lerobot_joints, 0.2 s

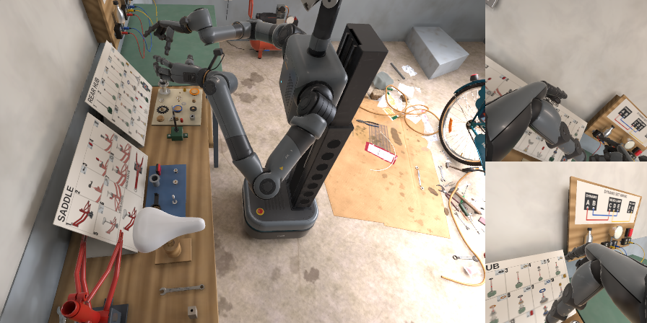R joints 33 65 -25 122 23 -72 104, 653 -252 1110, 58 33 -74, 71 -65 27, 71, tips 17 -13 122, 29 105 123, 6 44 75, -13 40 67. L joints 34 43 -10 128 -143 55 -74, 549 9 1202, 39 -91 -16, -92 -38 -8, 96, tips 17 13 122, 29 -106 123, 6 -107 125, -18 -107 121. Torso joints 617. Base. Camera 404 876 1754, -9 -60 -79, -100 6 7
{"right_j1.pos": 33.1, "right_j2.pos": 65.4, "right_j3.pos": -25.1, "right_j4.pos": 122.2, "right_j5.pos": 23.2, "right_j6.pos": -72.0, "right_j7.pos": 103.7, "right_grip.pos": 74, "right_thumb_x.pos": 16.9, "right_thumb_y.pos": -12.9, "right_thumb_z.pos": 121.9, "right_index_x.pos": 29.0, "right_index_y.pos": 105.0, "right_index_z.pos": 123.5, "right_middle_x.pos": 5.6, "right_middle_y.pos": 44.0, "right_middle_z.pos": 74.9, "right_ring_x.pos": -13.1, "right_ring_y.pos": 40.1, "right_ring_z.pos": 67.0, "left_j1.pos": 33.7, "left_j2.pos": 42.9, "left_j3.pos": -10.1, "left_j4.pos": 127.7, "left_j5.pos": -143.3, "left_j6.pos": 54.6, "left_j7.pos": -73.7, "left_grip.pos": 100, "left_thumb_x.pos": 16.8, "left_thumb_y.pos": 12.6, "left_thumb_z.pos": 122.0, "left_index_x.pos": 29.1, "left_index_y.pos": -106.0, "left_index_z.pos": 123.5, "left_middle_x.pos": 5.6, "left_middle_y.pos": -106.9, "left_middle_z.pos": 124.6, "left_ring_x.pos": -18.0, "left_ring_y.pos": -107.0, "left_ring_z.pos": 121.0, "t1.pos": 617.4, "forward.pos": 0.0, "left.pos": 0.0, "turn_left.pos": 0.0}

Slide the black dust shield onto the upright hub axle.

{"right_j1.pos": 34.5, "right_j2.pos": 66.6, "right_j3.pos": -26.4, "right_j4.pos": 123.4, "right_j5.pos": 29.4, "right_j6.pos": -80.2, "right_j7.pos": 112.7, "right_grip.pos": 74, "right_thumb_x.pos": 16.8, "right_thumb_y.pos": -12.7, "right_thumb_z.pos": 121.9, "right_index_x.pos": 29.1, "right_index_y.pos": 105.0, "right_index_z.pos": 123.5, "right_middle_x.pos": 5.6, "right_middle_y.pos": 43.6, "right_middle_z.pos": 75.3, "right_ring_x.pos": -13.0, "right_ring_y.pos": 40.3, "right_ring_z.pos": 67.1, "left_j1.pos": 33.7, "left_j2.pos": 42.9, "left_j3.pos": -10.1, "left_j4.pos": 127.7, "left_j5.pos": -143.3, "left_j6.pos": 54.5, "left_j7.pos": -73.7, "left_grip.pos": 100, "left_thumb_x.pos": 16.8, "left_thumb_y.pos": 12.6, "left_thumb_z.pos": 122.0, "left_index_x.pos": 29.1, "left_index_y.pos": -105.9, "left_index_z.pos": 123.5, "left_middle_x.pos": 5.6, "left_middle_y.pos": -106.9, "left_middle_z.pos": 124.6, "left_ring_x.pos": -18.0, "left_ring_y.pos": -107.0, "left_ring_z.pos": 121.0, "t1.pos": 617.7, "forward.pos": 0.0, "left.pos": 0.0, "turn_left.pos": 0.0}
